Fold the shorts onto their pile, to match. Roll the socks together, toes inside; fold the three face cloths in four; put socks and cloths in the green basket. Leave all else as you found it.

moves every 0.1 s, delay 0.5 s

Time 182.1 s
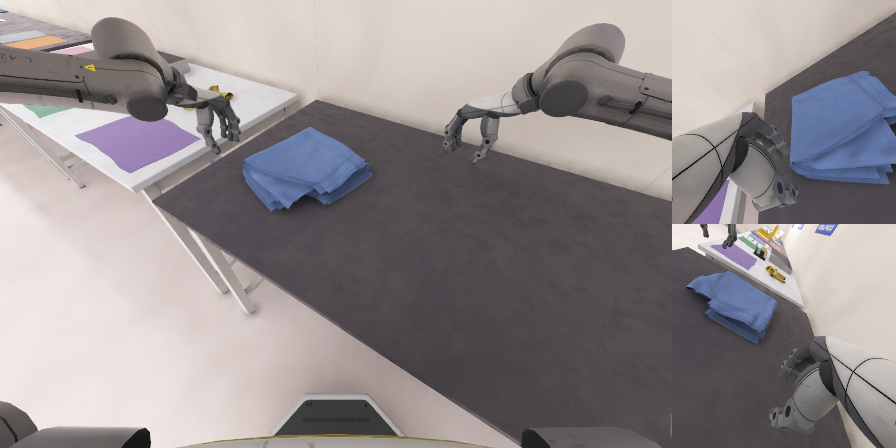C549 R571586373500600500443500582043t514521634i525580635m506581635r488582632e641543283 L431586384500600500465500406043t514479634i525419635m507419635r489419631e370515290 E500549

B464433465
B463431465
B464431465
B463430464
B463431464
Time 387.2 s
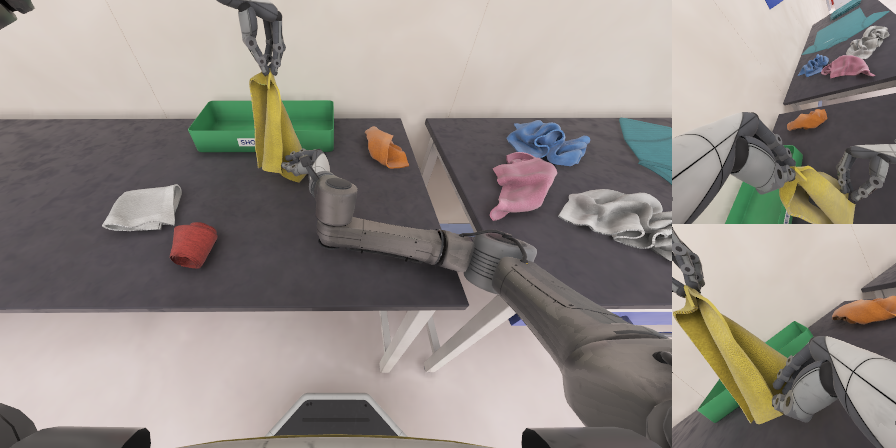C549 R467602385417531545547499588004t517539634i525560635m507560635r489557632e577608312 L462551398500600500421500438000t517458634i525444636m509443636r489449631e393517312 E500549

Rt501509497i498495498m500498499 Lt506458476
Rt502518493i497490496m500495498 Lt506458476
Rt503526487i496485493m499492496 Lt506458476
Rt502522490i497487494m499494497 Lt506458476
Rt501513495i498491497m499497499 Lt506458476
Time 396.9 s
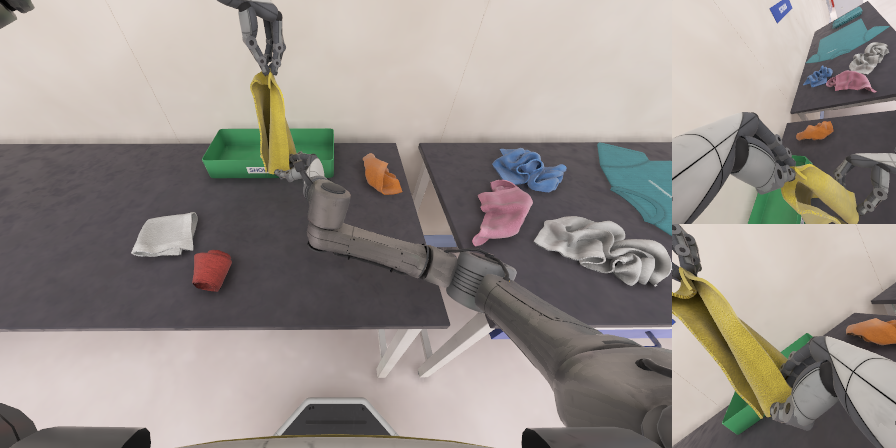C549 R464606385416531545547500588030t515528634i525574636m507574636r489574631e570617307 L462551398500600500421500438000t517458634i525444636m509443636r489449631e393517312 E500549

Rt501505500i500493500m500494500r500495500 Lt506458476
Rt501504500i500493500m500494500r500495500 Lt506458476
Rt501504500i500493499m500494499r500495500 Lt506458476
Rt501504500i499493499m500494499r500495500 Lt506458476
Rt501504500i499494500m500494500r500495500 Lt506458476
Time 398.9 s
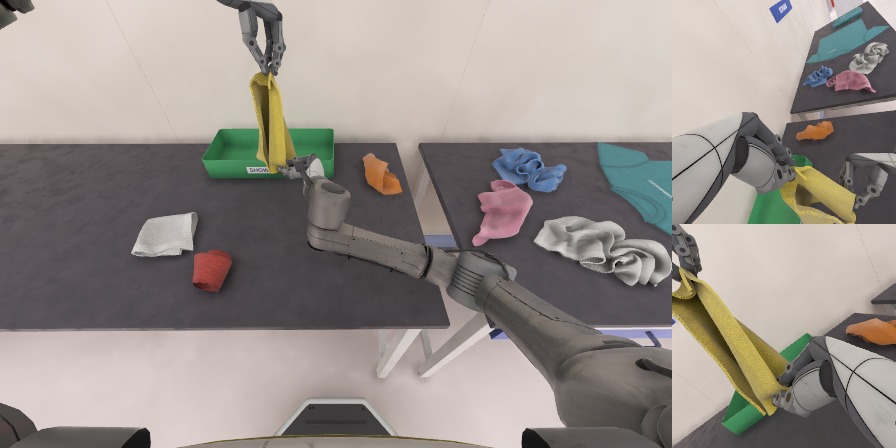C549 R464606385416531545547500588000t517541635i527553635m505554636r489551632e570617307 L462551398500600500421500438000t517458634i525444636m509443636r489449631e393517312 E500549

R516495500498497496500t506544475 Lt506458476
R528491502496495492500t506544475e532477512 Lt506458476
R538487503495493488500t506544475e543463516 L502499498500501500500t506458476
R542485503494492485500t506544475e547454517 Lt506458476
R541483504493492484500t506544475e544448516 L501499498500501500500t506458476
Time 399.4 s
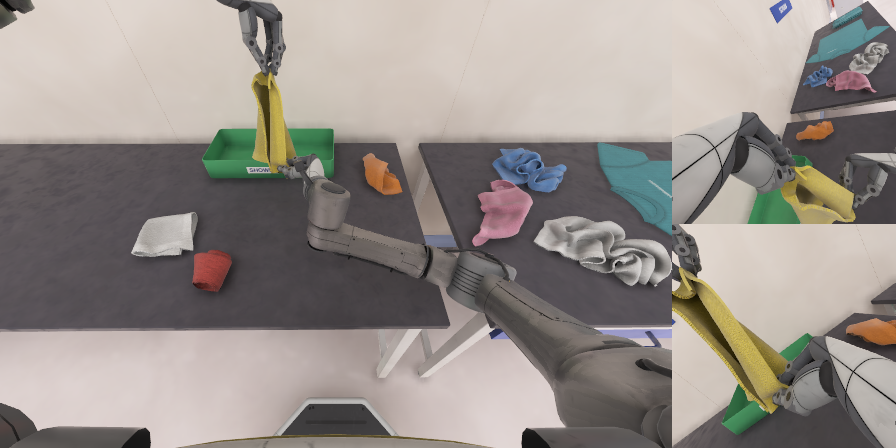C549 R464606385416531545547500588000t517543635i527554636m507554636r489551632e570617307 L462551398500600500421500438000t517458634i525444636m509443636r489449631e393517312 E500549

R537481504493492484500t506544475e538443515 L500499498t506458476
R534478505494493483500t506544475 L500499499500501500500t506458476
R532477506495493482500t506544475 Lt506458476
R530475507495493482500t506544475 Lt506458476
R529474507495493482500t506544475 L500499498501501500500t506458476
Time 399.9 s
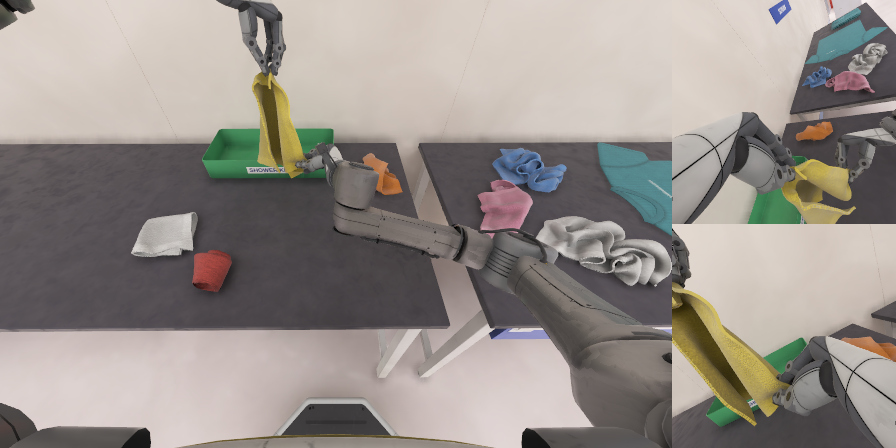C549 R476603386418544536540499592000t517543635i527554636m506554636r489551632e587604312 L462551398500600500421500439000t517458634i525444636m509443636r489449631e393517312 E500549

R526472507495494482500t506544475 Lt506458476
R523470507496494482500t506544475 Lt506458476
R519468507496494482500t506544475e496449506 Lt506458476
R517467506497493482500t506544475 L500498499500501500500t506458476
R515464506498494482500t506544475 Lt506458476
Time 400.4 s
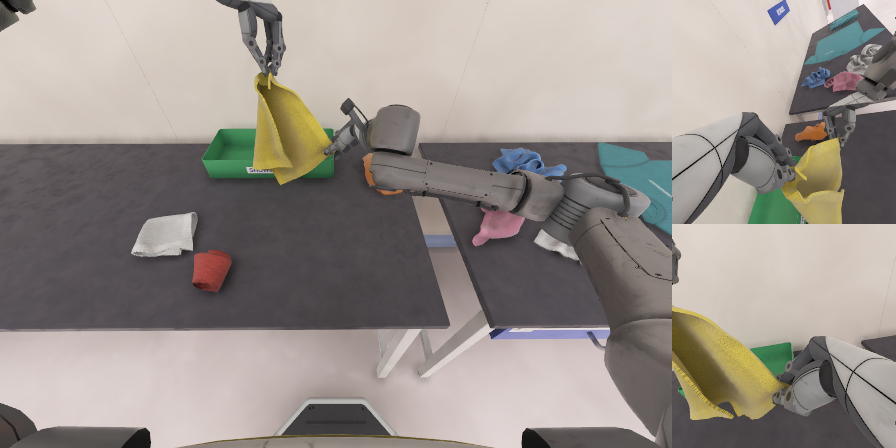C549 R494594389431570521528499596000t517543635i527554636m506554636r489551632e602575318 L462551398500600500420500440000t517458634i525444636m509443636r489449631e393518312 E500549

R514462506498494481500t506544475 Lt506458476
R512459506498494481500t506544475 Lt506458476
R511459506498494482500t506544475 L500499498500501501500t506458476
R509460505499494484500t506544475 Lt506458476
R506464504499495486500t506543475e479471502 Lt506458476
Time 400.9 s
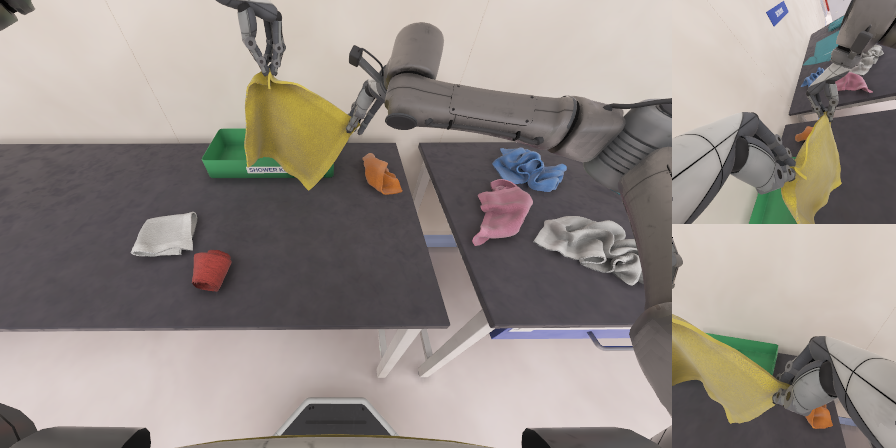C549 R508579393458590507515499599000t517543635i527554636m506554636r489551632e604549320 L462550398500600500419500441000t517458634i525444636m509443636r489449631e393518312 E500549

R504472503500496489500t506543475e481476502 L500499498500500500500t506458476
R503481502500498492500t506543475 Lt506458476
R503491500t506543475 L499500499t506458476
R502497499t506543476 Lt506458476
Rt506543476 Lt506458476
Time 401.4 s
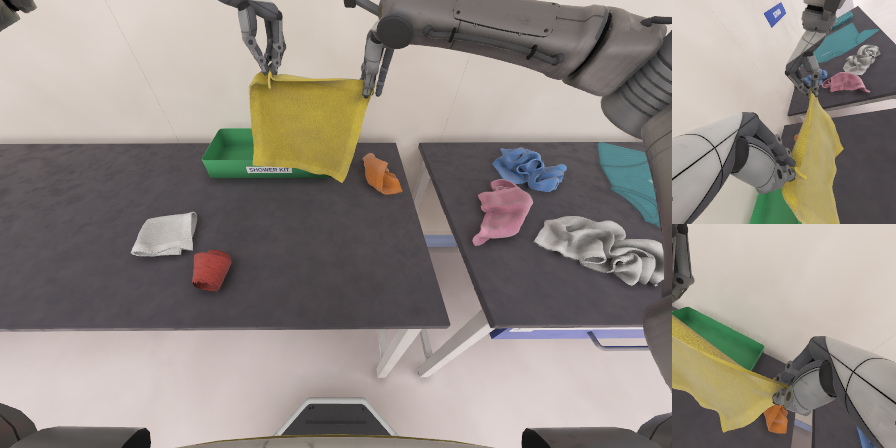C549 R516559396488599501503499600000t517543635i527555636m506554636r489551632e595529321 L462550398500600500418500442000t517458634i525444636m509442636r489449631e394518312 E500549

Rt506543476 Lt506458476
Rt506543476 Lt506458476
Rt506543476 Lt506458476
R502500499t506543476 Lt506458476
R502500499500500500500t506543476 Lt506458476
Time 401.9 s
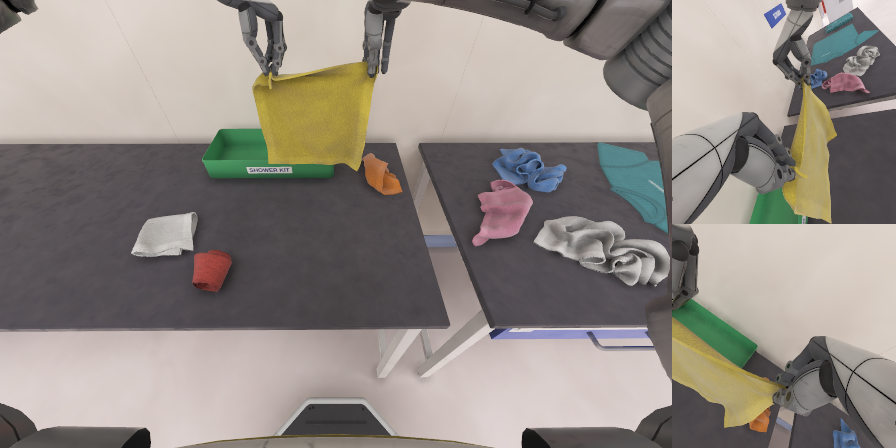C549 R517551398499600500500500600000t517543635i527555636m507554636r489551632e590522322 L463551398500600500418500443000t517458634i525444636m509442636r489449631e394518313 E500549

R502502503t506543476 L499502502t506458476
R500508514t506543476 L499508513t506458476
R499515524t506543476 L498514523t506458476
R498519530t506543476 L498518529t506458476
R499518527t506543476 L498517526t506458476
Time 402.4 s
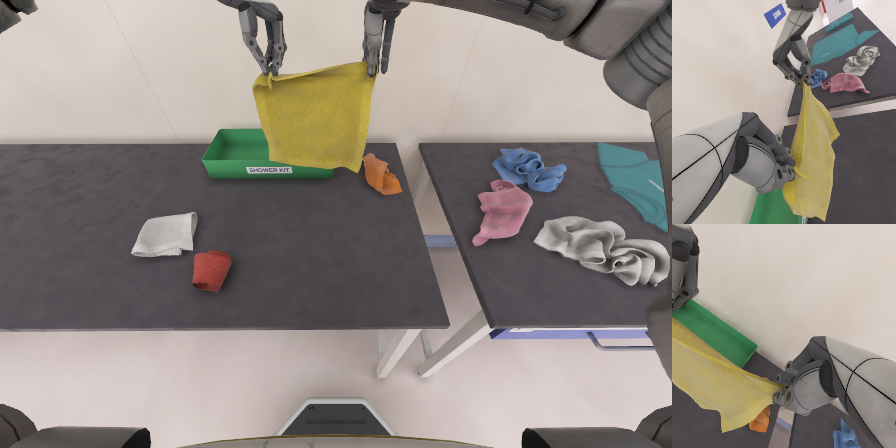C549 R517551398500600500500500600000t517543635i527555636m507554636r489551632e590522322 L463551398500600500418500443000t517458634i525444636m509442636r489449631e394518312 E500549

R500510515501500499500t506543476 L499509514t506458476
Rt506543476 Lt506458476
Rt506543476 Lt506458476
Rt506543476 Lt506458476
R501501500t506543476 L500501500t506458476
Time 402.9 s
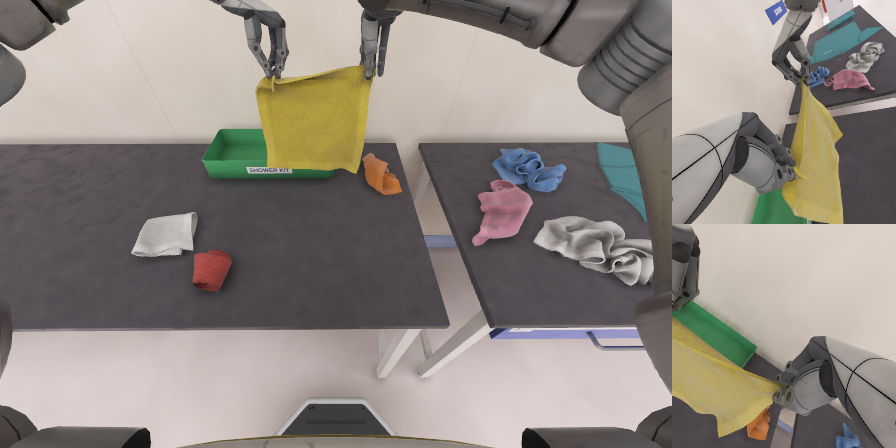C549 R516554405500600500499500600000t517543635i527555636m507554636r489551632e584525325 L462554404500600500418500443000t517458634i525444636m509442636r489449631e399522317 E500549

R501507501t506543476e497507501 L500506501t506458476e507505503
R501514500t506543476e498514501 L500512500t506458476e506512503
R501520498t506543476e499522501 L499519498t506458476e505520503
R501525498t506543476e499527502 L499525498t506458476e504526503
R501527499t506543476e499529502 L499527498t506458476e504528503
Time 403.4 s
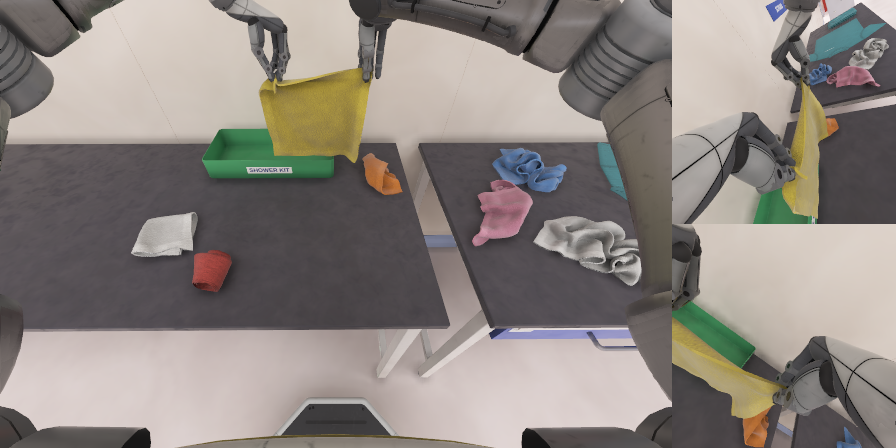C549 R516558410501600500499500600000t517543635i527555636m507554636r489551632e582526326 L462558409500600500418500443000t517458634i525444636m509442636r489449631e402523319 E500549

R501526500t506543476e498527502 L500524499t506458476e505527503
R501524499t506543476e498526501 L500522499t506458476e505526503
R501522498t506543476e498525501 L500522498t506458476e505525503
R501522498t506543476e498526501 L499522498t506458476e505525503
R501522499t506543476e497526502 L499522498t506458476e505525503
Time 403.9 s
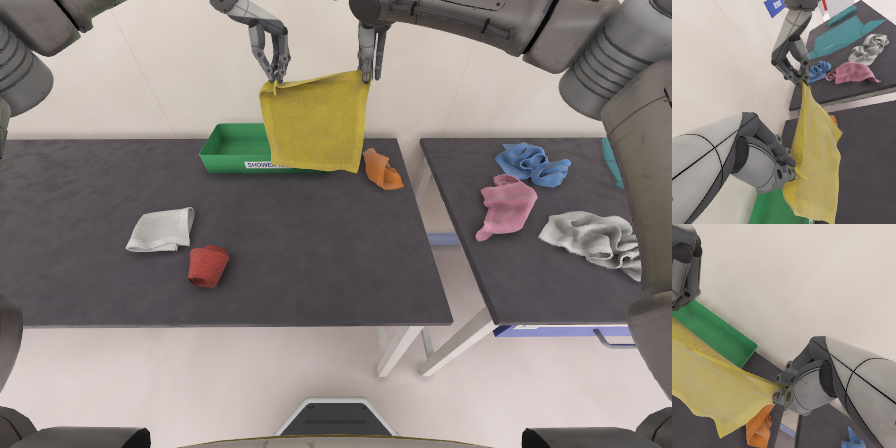C549 R516559410501600500499500600000t517543635i527555636m507554636r489551632e582527326 L462559410500600500418500443000t517458634i525444636m509442636r489449631e402523319 E500549

R501521499t506543476e497525501 L500521498t506458476e505525503
R501516499t506543476e496522501 L500516499t506458476e507522503
R502509499t506543476 L500508499t506458476e507514503
Rt506543476 L500501498t506458476
Rt506543476 Lt506458476
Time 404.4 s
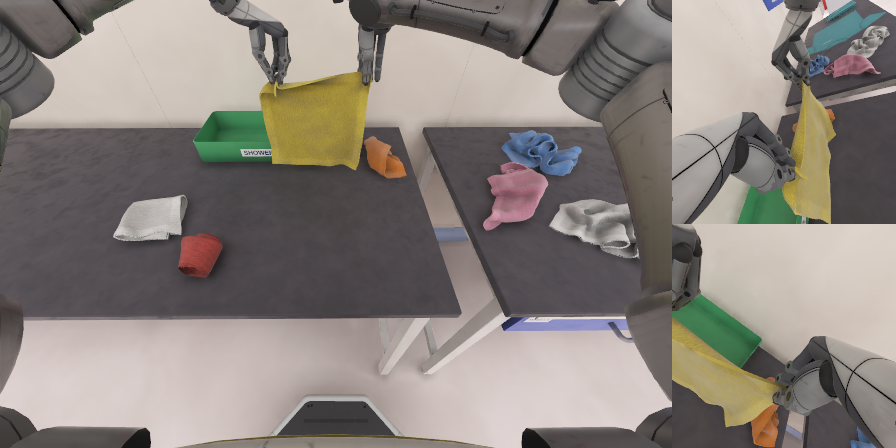C549 R516559410501600500499500600000t517543635i527555636m507554636r489551632e582527326 L462559410500600500418500442000t517458634i525444636m509442636r489449631e402524319 E500549

Rt506543476 Lt506458476
Rt506543476 Lt506458476
Rt506543476 Lt506458476
Rt506543476 Lt506458476
Rt506543476 Lt506458476
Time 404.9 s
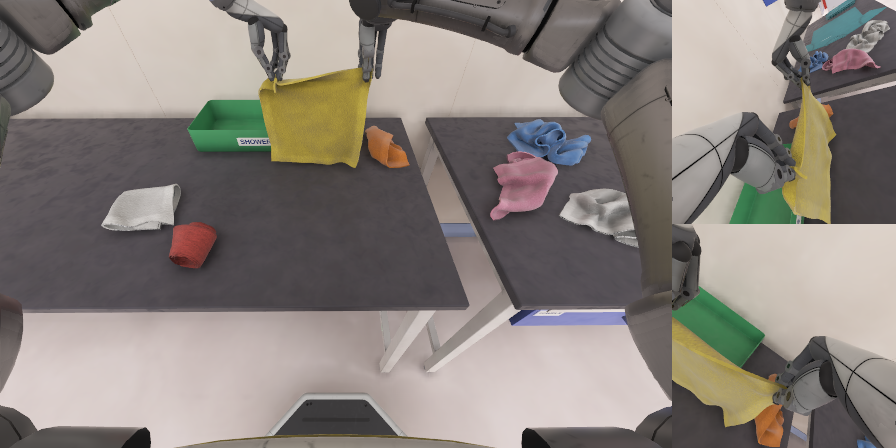C549 R516558410501600500500500600000t517543635i527555636m507554636r489551632e582526325 L462558410500600500418500443000t517458634i525444636m509442636r489449631e403523319 E500549

Rt506543476 Lt506458476
Rt506543476 Lt506458476
Rt506543476 Lt506458476
Rt506543476 Lt506458476
Rt506543476 Lt506458476
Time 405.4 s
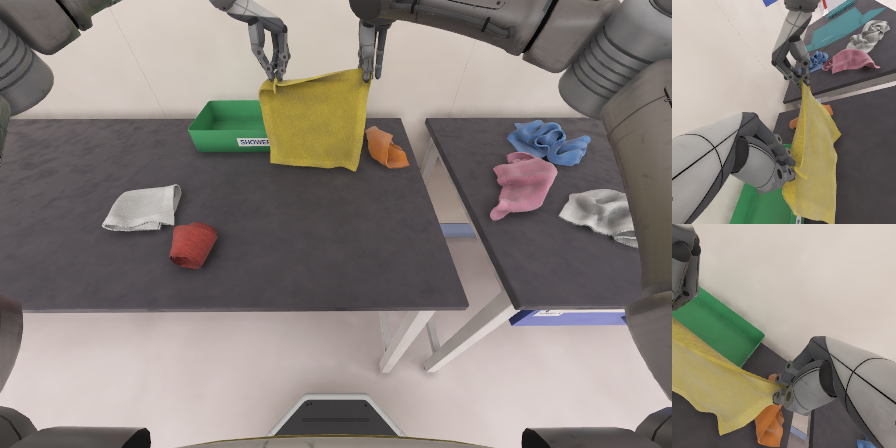C549 R516558410501600500500500600000t517543635i527555636m507554636r489551632e582526325 L462558410500600500418500443000t517458634i525444636m509442636r489449631e403523319 E500549

Rt506543476 Lt506458476
Rt506543476 Lt506458476
Rt506543476 Lt506458476
Rt506543476 Lt506458476
Rt506543476 Lt506458476
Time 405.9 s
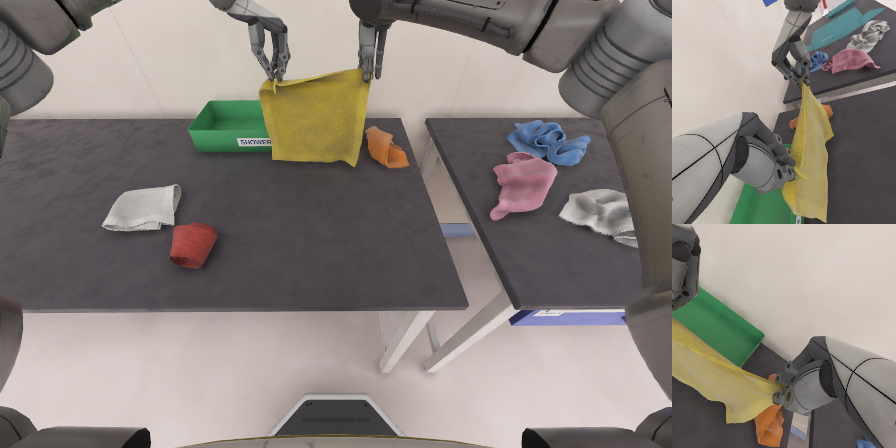C549 R516558410501600500500500600000t517543635i527555636m507554636r489551632e582526326 L462558410500600500418500443000t517458634i525444636m509442636r489449631e403523319 E500549

R500500496t506543476 L500500496t506458476
R500503488t506543476 L500502489t506458476
R500506480500500501500t506543476 L500506480t506458476
R499510471t506543476 L500509471t506458476
R499513467t506543476 L500513468t506458476
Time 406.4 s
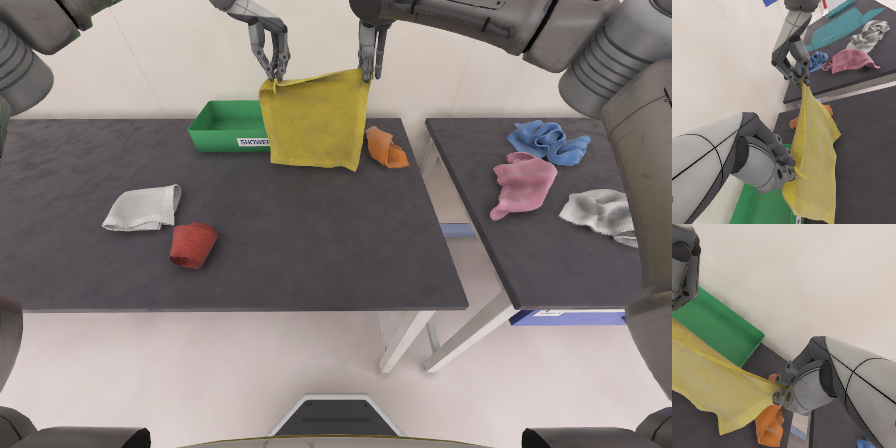C549 R516558410501600500500500600000t517543635i527555636m507554636r489551632e582526326 L462558410500600500418500443000t517458634i525444636m509442636r489449631e403523319 E500549

R499515467500500500500t506543476 L500516468499500501500t506458476
R500518469501500500500t506543476e515507496 L500518469498500501500t506458476
R500521470502500500500t506543476e516508495 L500520471498500502500t506458476
R500523471502500501500t506543476 L500523472t506458476e486503491
R500525472501500500500t506543476 L501524472498500501500t506458476
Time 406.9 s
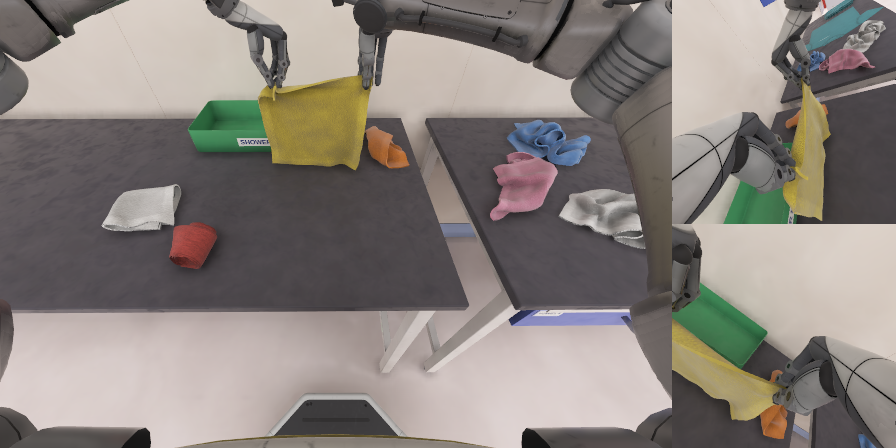C549 R515561403500600500500500600000t517543635i527555636m507554636r489551632e587528324 L462560403500600500418500442000t517458634i525444636m509442636r489449631e396523315 E500549

R500525472501500500500t506543476 L501525473498500501500t506458476
R500526473502500500500t506543476 L500526474498500502500t506458476
R501527474502500500500t506543476 L500528474t506458476
R501528474502500500500t506543476 L500527474499500502500t506458476
R500527473502500500500t506543476 L500526474498501502500t506458476
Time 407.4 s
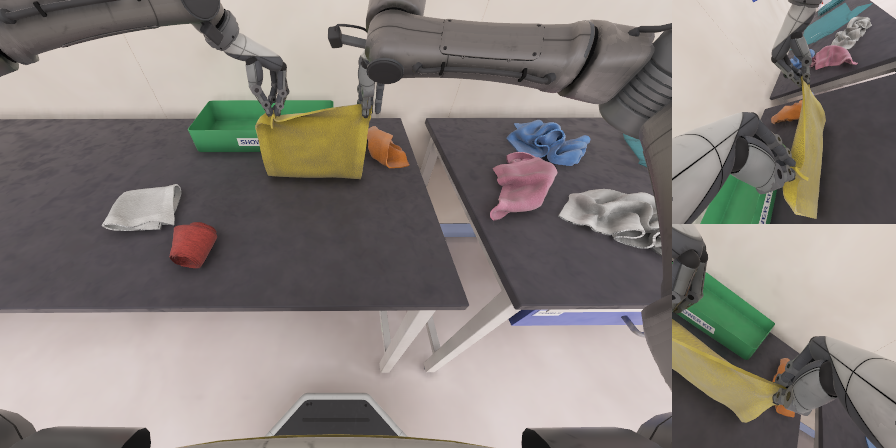C549 R515569389500600503500497600000t517543635i527555636m507554636r489551632e596531322 L462569390498600499418497442000t517458634i525444636m509442636r489449631e385524309 E500549

R500526473502500500500t506543476 L500526474t506458476
R500526473502500500500t506543476e504515499 L501525474498500502500t506458476e493507496
R500524472503500500500t506543476 L501524473498500503500t506458476e495505497
R501523471503500500500t506543476 L501522472498500503500t506458476e496503497
R501523470503499500500t506543476 L500522472498500503500t506458476e497505498
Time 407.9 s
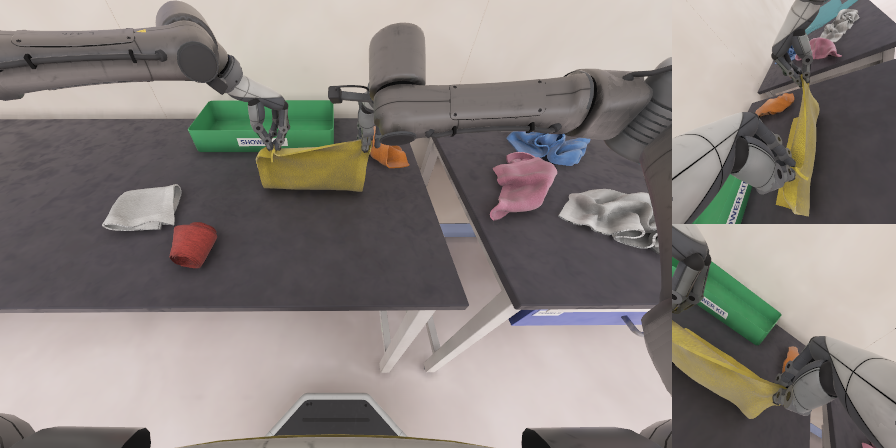C549 R515584375500600508500492600000t517543635i527555636m507554636r489551632e602540320 L462584375495600497419494442000t517458634i525444636m509442636r489449631e378528304 E500549

R500523470504499499500t506543476 L500522471497500504500t506458476e497507499
R500523471504500499500t506543475 L500521472497500504500t506458476
R500523471503500500500t506543475 L500521472497500503500t506458476
R500523471503500500500t506543476 L501522473497500503500t506458476
R500523472504500500500t506543476 L501523474497500504500t506458476
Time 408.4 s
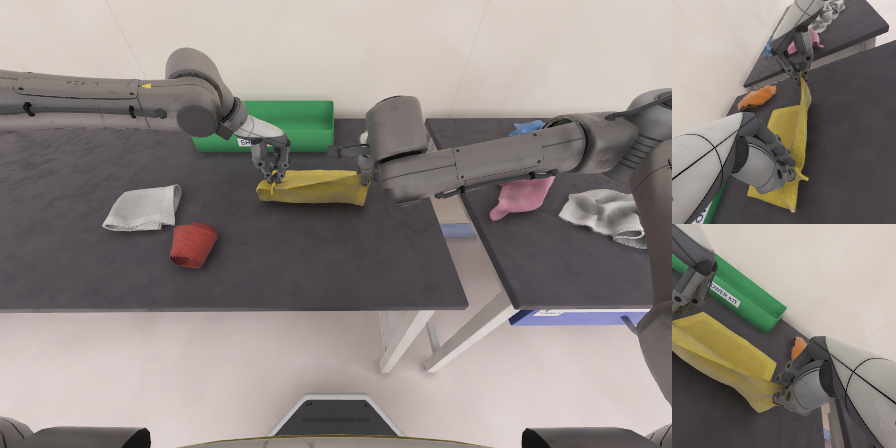C549 R515596363499599513501487599000t517543635i527555636m507554636r489551632e605548320 L462596363491599494418489443000t517458634i525444636m509442636r489449631e374531302 E500549

R500522475504500500500t506543476 L501522478498500504500t506458476
R500520478503500499500t506543475e495538496 L500520481498500504500t506458476
R500516483502500499500t506543475e497546491 L500516486498500503500t506458476
R501512488502500500500t506543475e499543488 L501511490498500503500t506458476
Rt506543475e501524492 Lt506458476
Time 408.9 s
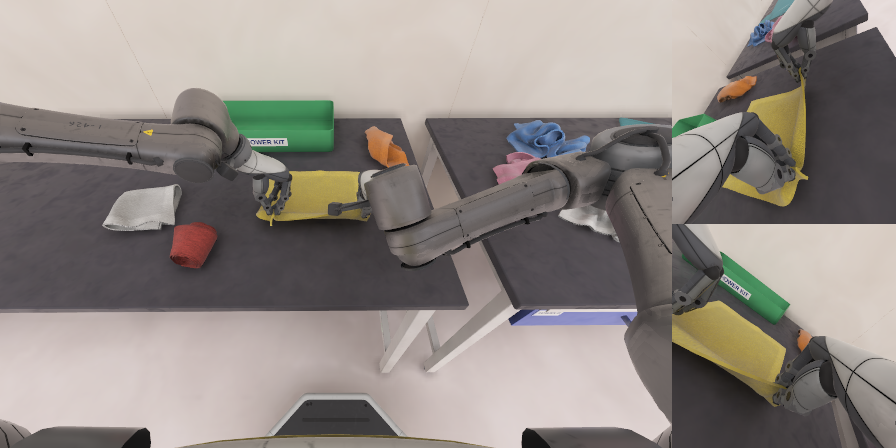C549 R515610347499598520500480598000t517543635i527555636m507554636r489551632e604560320 L462609348485598489419481444000t517458634i525444636m509442636r489449631e372535301 E500549

Rt506543475 L500501498t506458476
Rt506543475 Lt506458476
Rt506543475 Lt506458476
R501500498499500499500t506541477i491475487m499487492r500501500 Lt505460478i495523488m496515493r500499500
R502499498497500499500t502525488i495488494m500498496r500509501e502505497 Lt502476489i498510494m497505496r500491501
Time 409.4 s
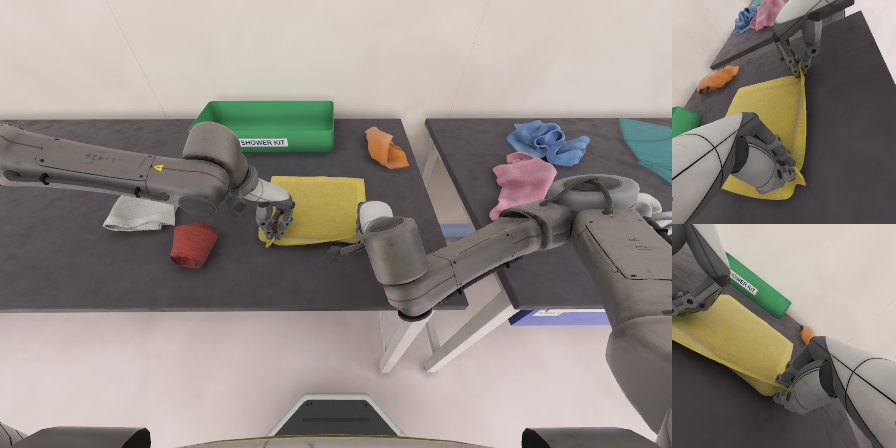C549 R515619337499597526500474597000t517543635i527555636m507554636r489551632e601580317 L462619339479597486421474444000t517458634i525444636m509442636r489449631e372540302 E500549

R503498498496500499500t498496498i499509499m501515499r500518501e503512494 Lt498503498i500490499m499488499r500479501
R503499498494500500500t497480500i499520501m501521500r500528501e503512493 L499500499t497519500i500480500m501484499r500476500
R502499498493500500500t496476500i499521499m500518499r500520500e502511494 L499499498500500499500t496524501i499479500m500483499
R501499498492500500500i499518499m500514500r500511499e501509495 L498499497i499482500m499483499r500490499
R500499496491500500500t499493500i499507499m500506500e500510496 L498500496501500498500t499507500i499487500m499486500
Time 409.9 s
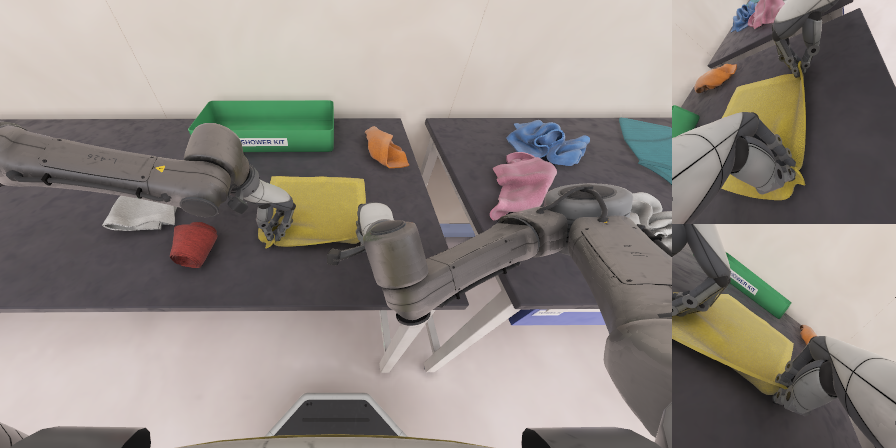C549 R515620337500597525500475597000t517543635i527555636m506554636r489551632e601582317 L462619339478597485421474445000t517458634i525444636m508442636r489448631e372540303 E500549

R501499495491500500500e499510496 L497500495i500491500m500490500
R501499494490500500500t500501500i500499500e499509497 L497500495501500498500m500494501
R502499493489500500500t500501500 L497500495501500498500t500499500i501496501m500497501
R502498492489500500500 L496500494501500498500i501499501m500500501
R502498491489500500500e505485504 L496500493501500498500i501501501m500502501
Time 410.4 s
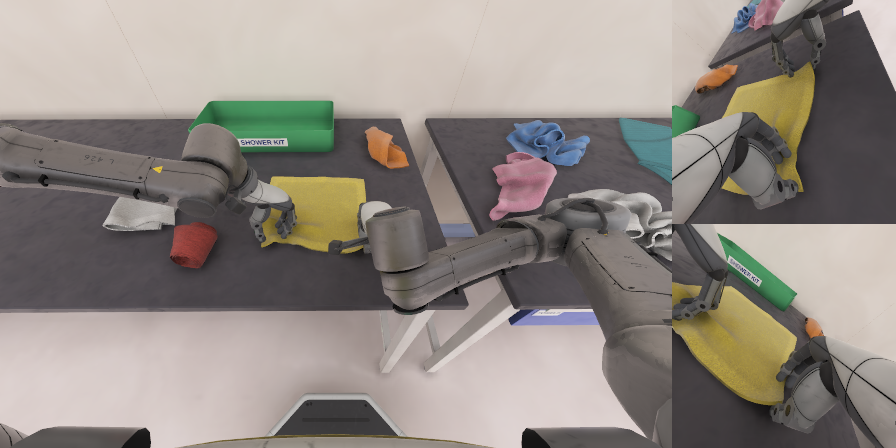C549 R516620336500599516500484599033t514525634i525575636m506575635r489578633e602587314 L462619339479597485421475445032t514475634i525425635m507426635r489424631e371540302 E500549

R502498490488500500500e507480505 L496499492501500498500i501503500m500503501
R503495491489500500500e505482504 L495496493501500498500i500503500m500504501
R503492492490500500500e504486503 L496492493502500498500i500503500m501504500
R502486495492500500500e505477506 L497485495502500498500i500503500
R501480501493500500500e505464509 L498480496503500497500m500502500
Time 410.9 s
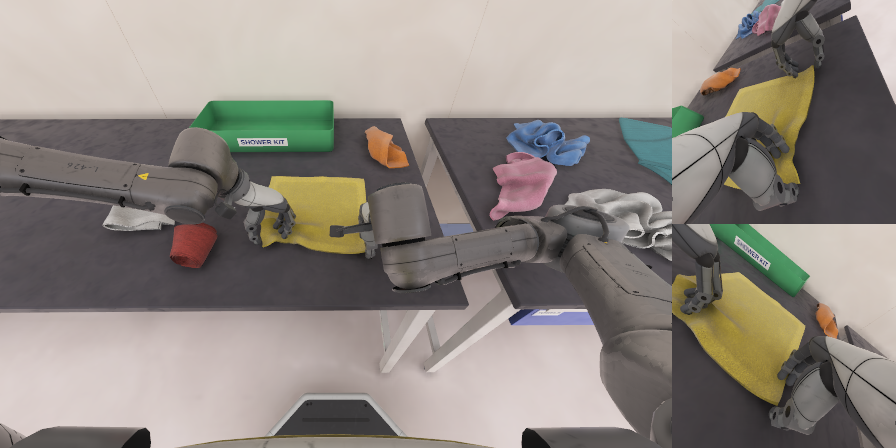C549 R516619332500600496500504600040t514522634i525579635m506579635r489579632e602590313 L460619337483598488420479444046t514478634i524415635m506415635r489421631e368540298 E500549

R501474511e505450510 L499475498503500495500i500502500
R500474515e506453507 L500476499503500495500
R500483511e504472503 L500485499502500497500
Re501491501 L501495499
hold
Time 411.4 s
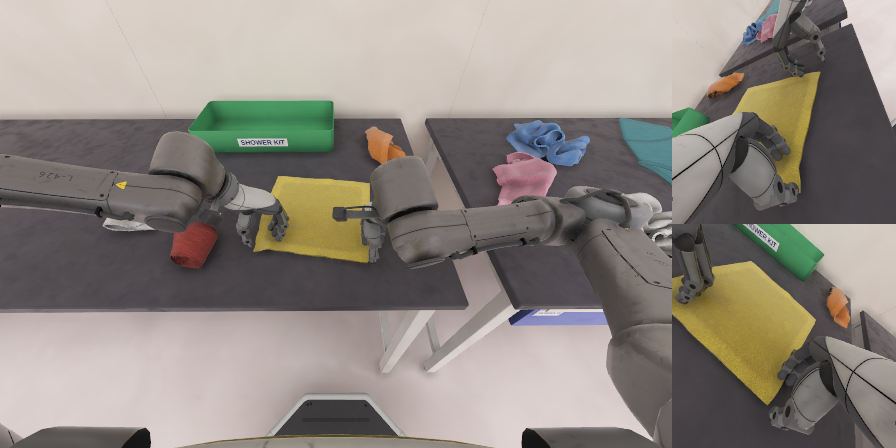C549 R517617327501597477500523597040t514522634i525579635m506579635r489579632e604581315 L458616334487599490419484443041t514477634i525420635m507420635r489421631e364539292 E500549

hold
R500498504501500500500t500498500i500502500m500502500r500502499 L500499504500495500500t500502500i500498500m500498500r500498500
R499498509503500500500 L500498509501490499500
R498498515504500500500r500502500 L500498515502486499500
R497498519505500501500 L500498519502484499500
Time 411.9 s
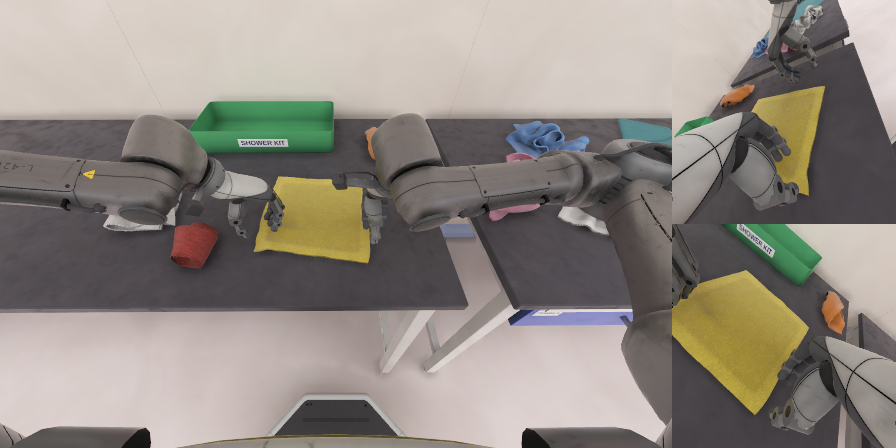C549 R517608332501597474500526597040t514522634i525579635m506579635r489579632e606563319 L458607334493600495418491443040t514477634i525422635m506421636r489421631e361535287 E500549

R497498520506500501500 L501498520502483499500
R498498520506500500500 L501498520502482499500
R498498520506500500500 L500498519502482500500
R497498520506500500500 L500498519502482500500e509504513
R497498519506500500500 L500498519502482499500
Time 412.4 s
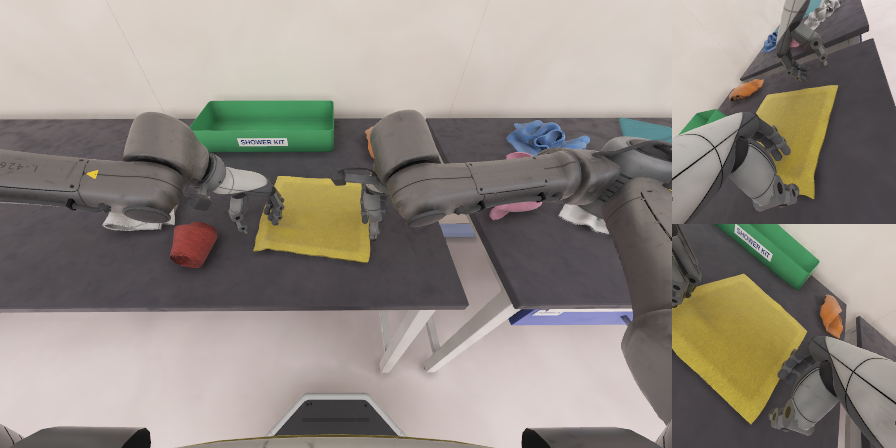C549 R517607336501597477500523597044t514521634i525581635m506581635r489581631e605563319 L457607338494600495426492433043t514479634i525420635m506419636r489419631e361537288 E500549

R497497520506500501500 L501498519502482499500
R497498520506500501500 L500498520502482500500
R498498520506500500500 L501498519502482500500
R498498518505500500500 L501498518502484500500
R498498515505500501500 L501498515502486500500
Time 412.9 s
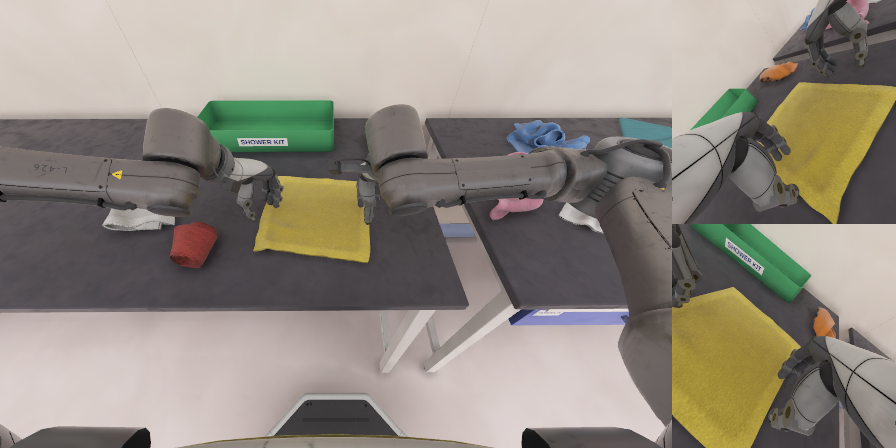C549 R515606348500599486500514599044t514521634i525581635m506581635r489581632e604563320 L457606348497600496451495413043t514479634i525420635m506419636r489419631e365540293 E500549

R498498512504500501500e498499501 L500498512502488500500
R499498508503500500500 L500498508502491500500
R500498504 L500498504
hold
R500499499 L501499499500500500500
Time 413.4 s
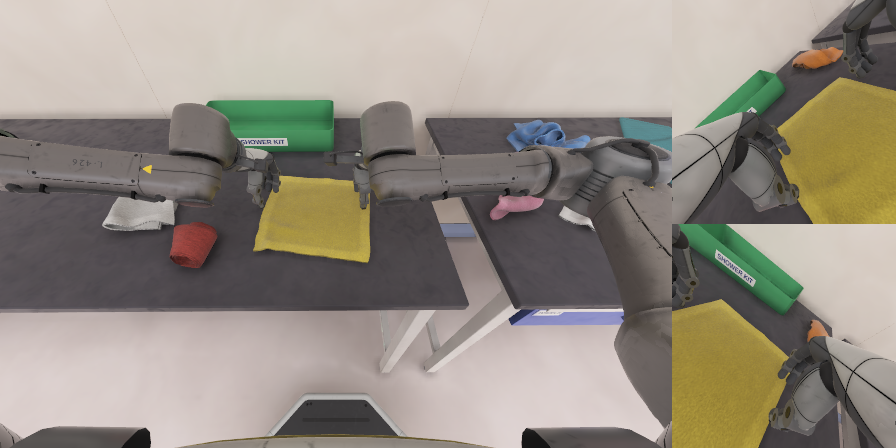C549 R513605359500600496500504600044t514521634i525581635m506581635r489581632e601564321 L457606359500600498480498402044t514479634i525420635m506419636r489419631e370543300 E500549

hold
hold
L500499499
hold
L499499499
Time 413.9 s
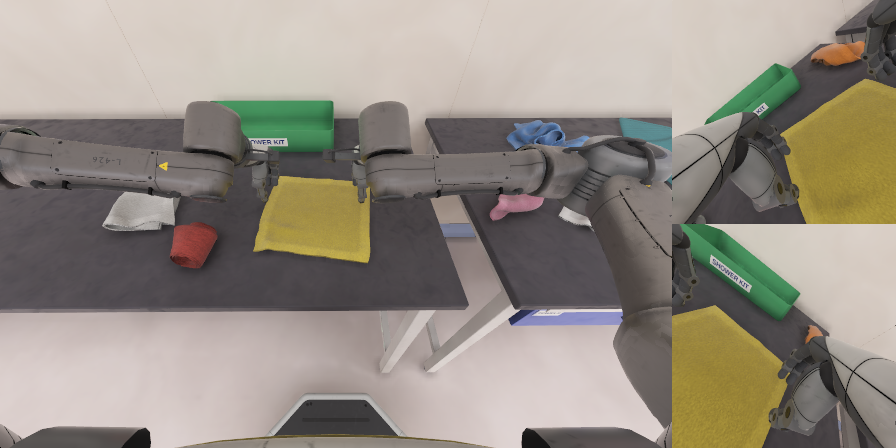C549 R512605363500600500500500600044t514521634i525581635m506581635r489581632e601564321 L457605363500600500493500400044t514479634i525420635m506419636r489419631e372544303 E500549

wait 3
R499513494501503500500 L502512499500501500500
R498526489501507500500 L504525499500502500500
R497533486500508500500 L505533500500503500500
R497530487500507500500 L504530500500503500500e503518505
R499519491500505500500 L502518499
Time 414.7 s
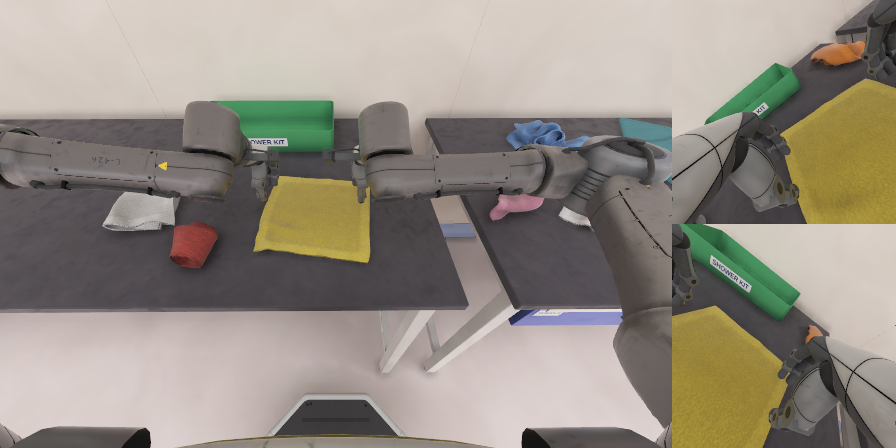C549 R512605363500600500500500600044t514521634i525581635m506581635r489581632e601564321 L457605363500600500493500400044t514479634i525420635m506419636r489419631e372544303 E500549

L501506498
hold
L501499499
hold
hold
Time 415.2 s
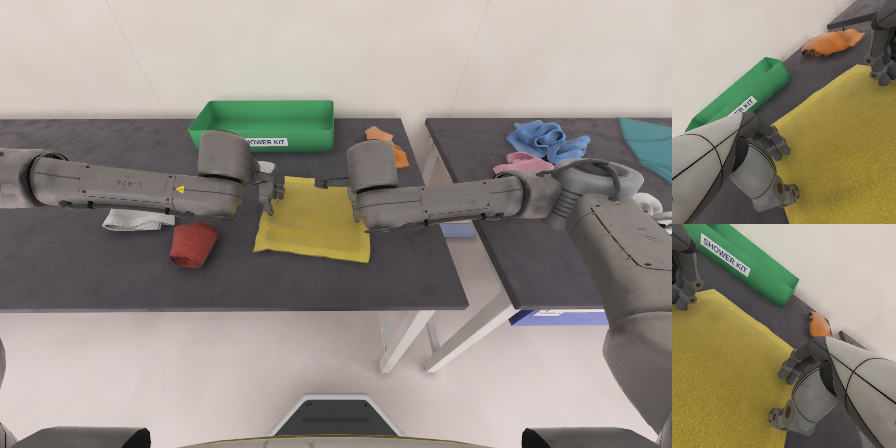C549 R511617358500600500509500600044t514521634i525581635m506581635r489581632e598573321 L459617363500600500490500401044t514479634i525420635m506419636r489419631e373552304 E500549

hold
L501499500
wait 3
R500500499
R500502499 L501500499
R500504499 L501502499
